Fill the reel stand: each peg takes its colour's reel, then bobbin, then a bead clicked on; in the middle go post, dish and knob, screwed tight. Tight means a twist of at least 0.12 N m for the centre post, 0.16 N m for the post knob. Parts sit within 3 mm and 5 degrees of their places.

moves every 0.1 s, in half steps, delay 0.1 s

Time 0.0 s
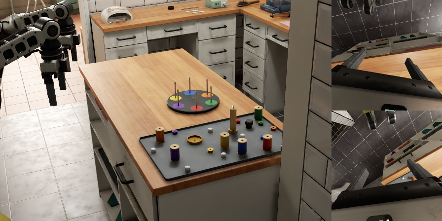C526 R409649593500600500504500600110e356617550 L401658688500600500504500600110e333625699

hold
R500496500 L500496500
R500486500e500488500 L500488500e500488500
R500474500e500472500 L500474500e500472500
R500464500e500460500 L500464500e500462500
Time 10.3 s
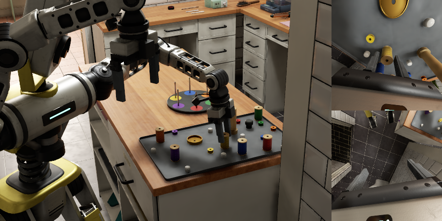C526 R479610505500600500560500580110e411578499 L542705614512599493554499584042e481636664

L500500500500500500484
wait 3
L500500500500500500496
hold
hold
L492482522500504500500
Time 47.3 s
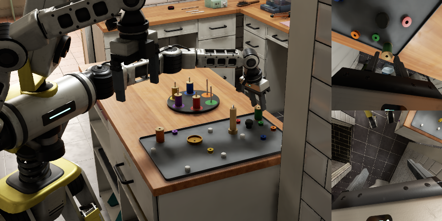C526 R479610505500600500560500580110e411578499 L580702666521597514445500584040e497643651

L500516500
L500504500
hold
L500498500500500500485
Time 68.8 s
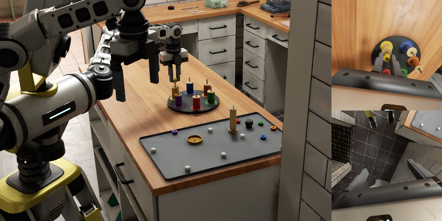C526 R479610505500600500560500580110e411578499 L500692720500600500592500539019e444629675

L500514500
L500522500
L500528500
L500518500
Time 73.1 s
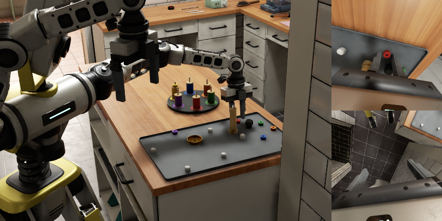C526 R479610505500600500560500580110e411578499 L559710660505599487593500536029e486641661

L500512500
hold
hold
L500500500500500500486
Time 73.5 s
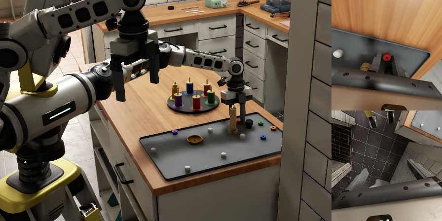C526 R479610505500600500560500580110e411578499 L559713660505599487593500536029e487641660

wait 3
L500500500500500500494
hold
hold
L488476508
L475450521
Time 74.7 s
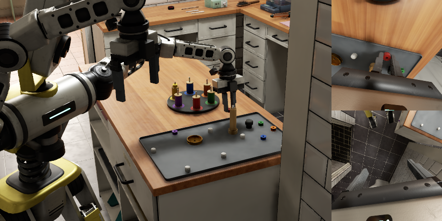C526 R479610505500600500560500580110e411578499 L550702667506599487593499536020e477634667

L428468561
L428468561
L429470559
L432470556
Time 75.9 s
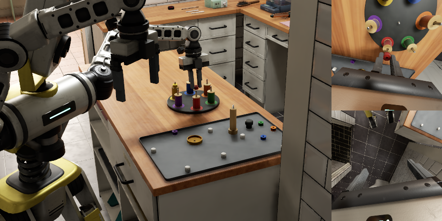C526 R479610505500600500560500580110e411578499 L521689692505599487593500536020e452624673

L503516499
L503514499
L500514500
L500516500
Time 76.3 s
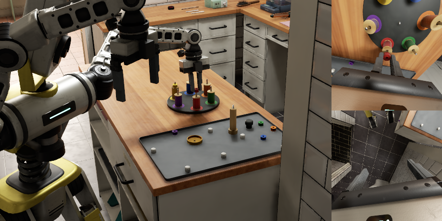C526 R479610505500600500560500580110e411578499 L522692691505599487593500536020e452625673

L500522500
L500526500
L500516500
hold
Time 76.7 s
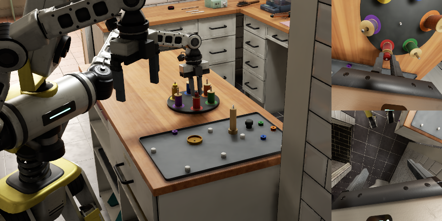C526 R479610505500600500560500580110e411578499 L522697691505599487593500536020e453627674

hold
L499500502500500500510
hold
hold
hold
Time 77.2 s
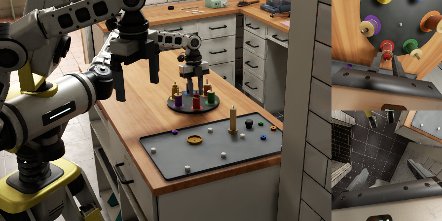C526 R479610505500600500560500580110e411578499 L522697692505599487593500536030e453627674

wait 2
L512476485504502501500
L527454467506506502500
L544458446509510504500
L560472433511512504500
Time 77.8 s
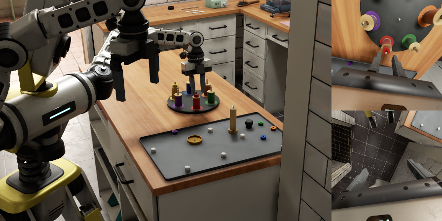C526 R479610505500600500560500580110e411578499 L524692688504599489594500534030e454625673

L567482425511514504500
L568488423513516505500
L568492421514516503500
L568492421514514503500
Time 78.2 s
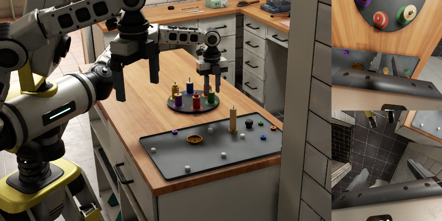C526 R479610505500600500560500580110e411578499 L538687672500600498597500524030e466625670

L568492423515514501500
L568492423513514500500
L569490424513514500500
L569492424515514501500
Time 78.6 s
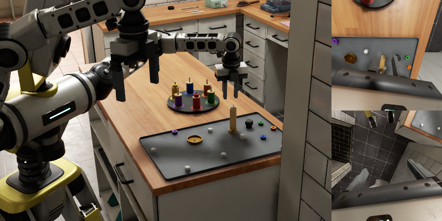C526 R479610505500600500560500580110e411578499 L553685655499600509599500513030e483635663

L569494424515514501500
L569498424515516501500
L564518426513514499500e560524414
L556544436513512499500
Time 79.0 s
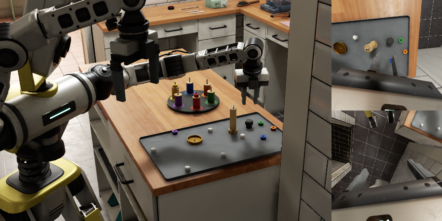C526 R479610505500600500560500580110e411578499 L568684638499598519600501502030e502649644

L541572460509510499500
L523590479504506500500
L508582495
L501562498501500498500
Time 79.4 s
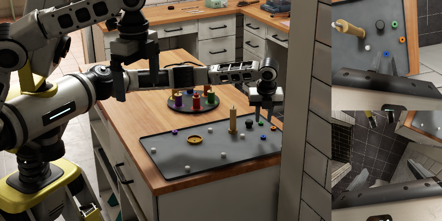C526 R479610505500600500560500580110e411578499 L577698628500597526600501495030e508654632

L500532500
hold
hold
hold
L499514502
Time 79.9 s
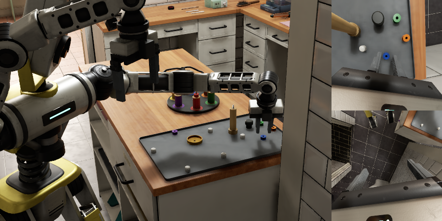C526 R479610505500600500560500580110e411578499 L578706627501597526600500495030e507657632

L500526500
L500528500
L500522500
L500514500
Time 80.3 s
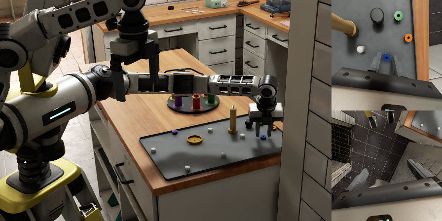C526 R479610505500600500560500580110e411578499 L578711628501597526600500495030e507659632

hold
hold
L500500500500500500486
hold
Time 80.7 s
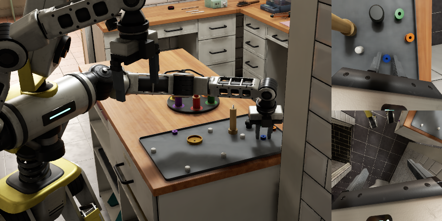C526 R479610505500600500560500580110e411578499 L578713628501597526600500495030e507660631

hold
hold
L500500500500500500494
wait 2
L495470509
L487440523
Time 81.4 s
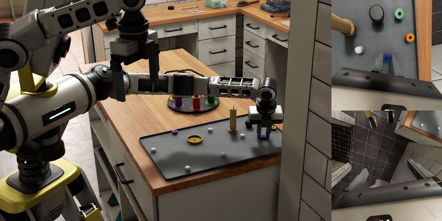C526 R479610505500600500560500580110e412578499 L577712628501597526600500495020e507660631

L471436549
L458450572
L451464584
L448476587
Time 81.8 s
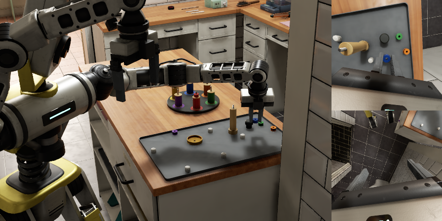C526 R479610505500600500560500580110e412578499 L570699640502597526600500495020e502654643

L447482591
L447482591
L447482591
L447484591e442426536
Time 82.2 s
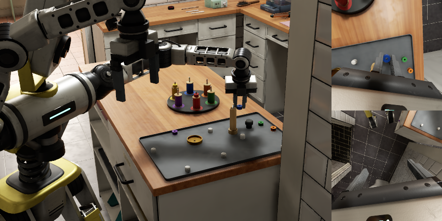C526 R479610505500600500560500580110e412578499 L559695660501597526600500495020e489641659

L447484591e444442528
L447482589e445450522
L447482589500500500500
L447484591
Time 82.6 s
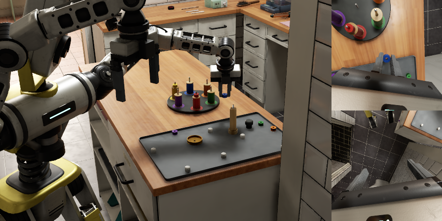C526 R479610505500600500560500580110e412578499 L547692680501597526600500495020e477627665

L447484591
L447482591
L447482591
L447484591
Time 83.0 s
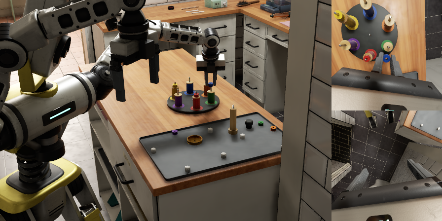C526 R479610505500600500560500580110e412578499 L535688700501597526600500495020e467620668

L447484589
L447484589
L447488591
L450496586
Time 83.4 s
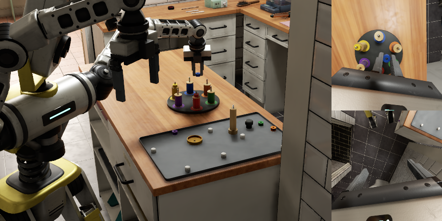C526 R479610505500600500560500580110e411578499 L523685721502597525600500495020e461621670

L464514561
L480530535
L492522516
hold
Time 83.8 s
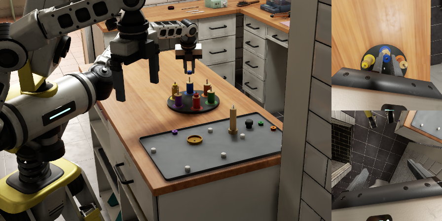C526 R479610505500600500560500580110e411578499 L516688733501597526600500495020e461626671

hold
hold
L500510500
L500518500
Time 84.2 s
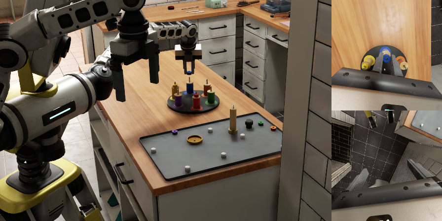C526 R479610505500600500560500580110e411578499 L516689733501597526600500495020e461626671

L501516498
L501512498
L500514500
L500516500
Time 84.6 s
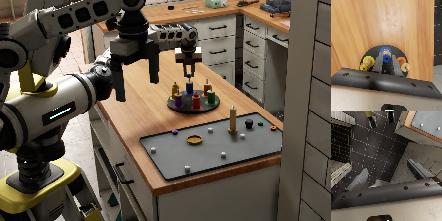C526 R479610505500600500560500580110e412578499 L516692732501597526600500495020e462628672

L500522500
L500526500
L502516501
L500504500
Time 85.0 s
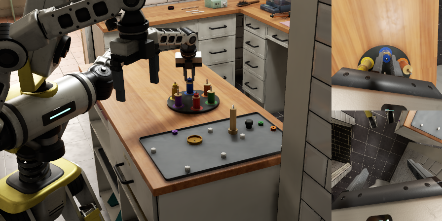C526 R479610505500600500560500580110e411578499 L516697733501597526600500495020e462630672

hold
hold
L499500502500500500510
hold
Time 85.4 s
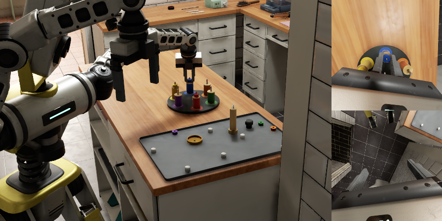C526 R479610505500600500560500580110e411578499 L516697732501597526600500495022e462630672

hold
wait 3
L498472493
L496444482498498499500
L489440455496494500500
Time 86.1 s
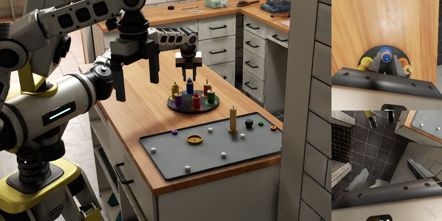C526 R480610505500600500560500580110e412578499 L516693732501597526600500495030e460626672

L485458426494490500500e453442495
L483484410494488500500
L481506403491486501500
L480518400489486500500
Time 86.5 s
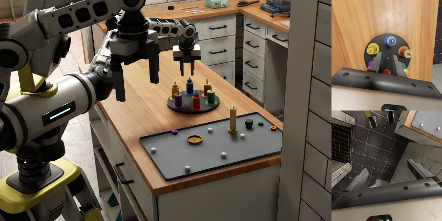C526 R479610505500600500560500580110e412578499 L513686718500597522600500501030e452617671

L480522400490486498500
L480524400490486498500
L480524400490486498500
L480522400490486498500
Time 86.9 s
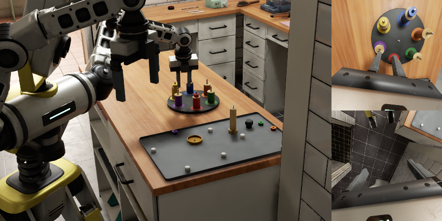C526 R479610505500600500560500580110e412578499 L509690696499599516599500512030e444612670

L480522400489486500500
L482522401490488498500
L482522401492488499500
L481520403492486499500
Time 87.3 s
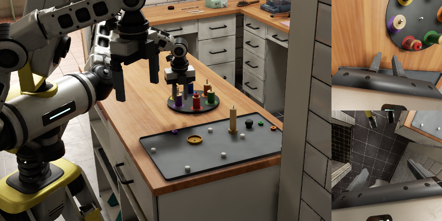C526 R479610505500600500560500580110e412578499 L504695674498600509598500522030e440609668

L481522403490486498500
L482530406491488496500
L486536413493488497500
L489540438494492500500
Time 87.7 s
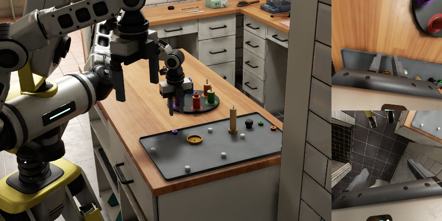C526 R479610505500600500560500580110e412578499 L500700653500600503595499531030e441607667

L494538466496496500500
L497522486498498499500
hold
L500500500
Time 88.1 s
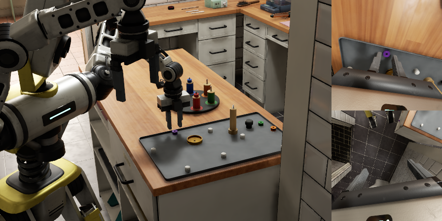C526 R480610505500600500560500580110e412578499 L498707643500600500593500536030e446609668

hold
L500502500
L499514502
L500526500
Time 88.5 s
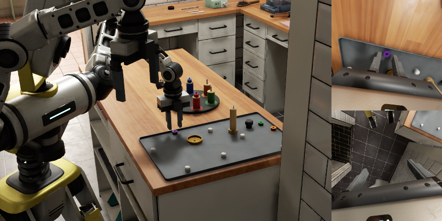C526 R479610505500600500560500580110e412578499 L498707643500600500593500536030e446609668

L500528500
L500522500
L499512502
L500504500
